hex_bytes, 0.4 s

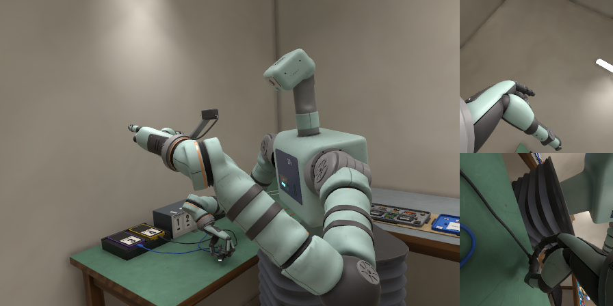R -54 545 1099, -4 94 -35, 92 -11 -38, 5, tips 14 26 90, 20 50 91, 5 37 58. L -156 70 718, -11 -5 99, 97 21 12, 61, tips 13 11 103, 13 -89 104, 5 -37 63. Base. Camera 566, -1 17 99, 100 5 0

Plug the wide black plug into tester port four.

9B85185959DE7BDC80FFF8028117FB8027F07FA8008017D980380380A8008008003FC800800800800800800800800800800800800
